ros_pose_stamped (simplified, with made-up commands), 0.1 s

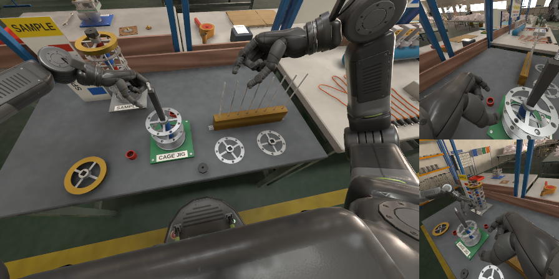R 416 -163 315, -26 66 -70, 93 37 0, 29, tips 15 16 125, 15 77 125, 6 43 74, -10 40 66, -22 39 60. L 543 133 165, -34 -48 -81, -73 68 -9, 36, tips 15 -12 124, 15 -82 126, 6 -43 74, -10 -41 66, -22 -39 59. Base. Head -11 53. Camera 125 -14 540, 48 -11 -87, -19 -98 2
right_pose: {position: {x: 0.4165, y: -0.1631, z: 0.3153}, orientation: {x: -0.520, y: -0.762, z: -0.215, w: 0.320}}
right_gripper: {position: 0.0288}
right_thumb: {thumb_x: 0.0153, thumb_y: 0.0164, thumb_z: 0.1246}
right_index: {index_x: 0.0149, index_y: 0.0770, index_z: 0.1253}
right_middle: {middle_x: 0.0060, middle_y: 0.0434, middle_z: 0.0738}
right_ring: {ring_x: -0.0101, ring_y: 0.0401, ring_z: 0.0660}
right_little: {little_x: -0.0216, little_y: 0.0387, little_z: 0.0596}
left_pose: {position: {x: 0.5432, y: 0.1328, z: 0.1652}, orientation: {x: 0.364, y: -0.879, z: 0.161, w: 0.263}}
left_gripper: {position: 0.0359}
left_thumb: {thumb_x: 0.0149, thumb_y: -0.0116, thumb_z: 0.1241}
left_index: {index_x: 0.0147, index_y: -0.0816, index_z: 0.1256}
left_middle: {middle_x: 0.0062, middle_y: -0.0435, middle_z: 0.0738}
left_ring: {ring_x: -0.0098, ring_y: -0.0407, ring_z: 0.0657}
left_little: {little_x: -0.0218, little_y: -0.0395, little_z: 0.0591}
base: {forward: 0.0000, left: 0.0000, turn_left: 0.000}
head: {pan: -0.190, tilt: 0.930}

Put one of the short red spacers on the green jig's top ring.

right_pose: {position: {x: 0.4162, y: -0.1634, z: 0.3155}, orientation: {x: -0.520, y: -0.762, z: -0.215, w: 0.320}}
right_gripper: {position: 0.0290}
right_thumb: {thumb_x: 0.0154, thumb_y: 0.0157, thumb_z: 0.1248}
right_index: {index_x: 0.0149, index_y: 0.0772, index_z: 0.1252}
right_middle: {middle_x: 0.0057, middle_y: 0.0436, middle_z: 0.0737}
right_ring: {ring_x: -0.0102, ring_y: 0.0402, ring_z: 0.0658}
right_little: {little_x: -0.0211, little_y: 0.0392, little_z: 0.0592}
left_pose: {position: {x: 0.5668, y: 0.1201, z: 0.1174}, orientation: {x: 0.394, y: -0.875, z: 0.144, w: 0.243}}
left_thumb: {thumb_x: 0.0150, thumb_y: -0.0117, thumb_z: 0.1241}
left_index: {index_x: 0.0148, index_y: -0.0818, index_z: 0.1256}
left_middle: {middle_x: 0.0059, middle_y: -0.0430, middle_z: 0.0731}
left_ring: {ring_x: -0.0098, ring_y: -0.0398, ring_z: 0.0658}
left_little: {little_x: -0.0215, little_y: -0.0395, little_z: 0.0584}
base: {forward: 0.0000, left: 0.0001, turn_left: 0.000}
